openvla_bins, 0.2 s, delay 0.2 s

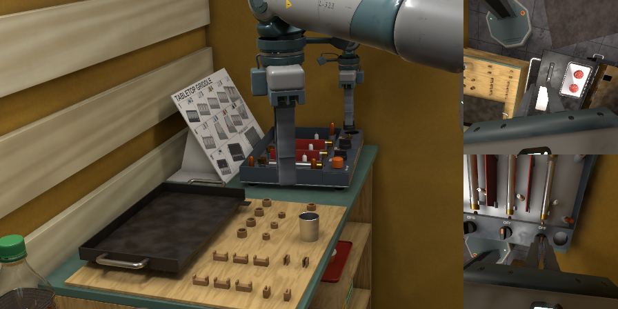R 370 -106 2034, 6 95 31, 28 -31 91, 11. L 81 27 964, 6 95 31, 3 30 -95, 28. Base. Camera 1528, -6 -95 -31

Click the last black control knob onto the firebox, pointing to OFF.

128 128 128 128 128 128 0 128 128 128 128 128 128 55 128 128 128
